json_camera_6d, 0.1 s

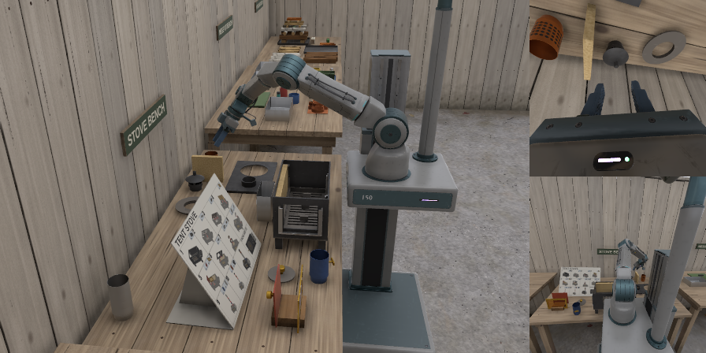R -195 -143 2065, -54 80 24, 21 41 -89, 42. Base. Camera 1625, -2 -90 -43
{"arm": {"position": [-0.195, -0.143, 2.065], "rotation": [0.812, 0.432, 0.391, 0.210, 0.408, -0.888], "gripper": 0.042}, "base": [0.000, 0.000, 0.000]}

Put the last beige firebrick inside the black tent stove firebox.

{"arm": {"position": [-0.224, -0.137, 2.105], "rotation": [0.831, 0.508, 0.228, -0.015, 0.429, -0.903], "gripper": 0.042}, "base": [0.000, 0.000, 0.000]}
